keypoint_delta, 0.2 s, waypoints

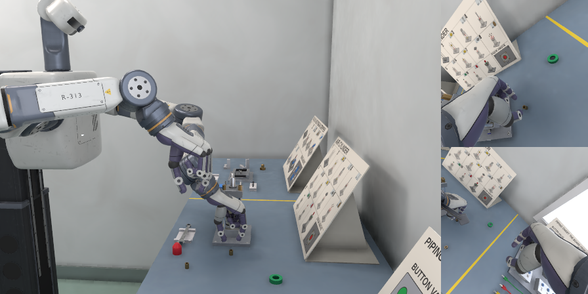R -60 244 784, 0 100 0, 100 0 9, 12, tips 15 28 124, 16 66 126, 7 44 74, -10 40 66, -22 39 60. L 25 464 1027, 0 100 0, -99 0 -13, 14, tips 15 -27 124, 15 -67 126, 6 -44 74, -10 -40 66, -22 -39 59. Base. Camera 517, 0 20 98, 100 1 0

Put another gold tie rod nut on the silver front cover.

R500500500505499500496499500t500500500i500500500m500499500r500500500l500500500 L500525499506500495494500506t500499500i500500500m500500500r500500500l500500499 B500500500
